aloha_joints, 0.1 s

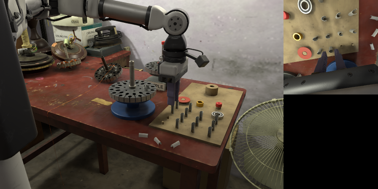R joints -27 96 99 113 88 80 15, 639 -219 57, 0 0 -100, -98 18 0, 22. Torso joints 592. Base. Camera 9 -319 354, 87 28 -41, 30 -95 -1
[-0.473, 1.668, 1.721, 1.975, 1.541, 1.391, 0.256, 0.20, 0.592, 0.000, 0.000, 0.000]

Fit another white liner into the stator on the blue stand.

[-0.465, 1.665, 1.726, 1.972, 1.546, 1.388, 0.292, 0.20, 0.592, 0.000, 0.000, 0.000]
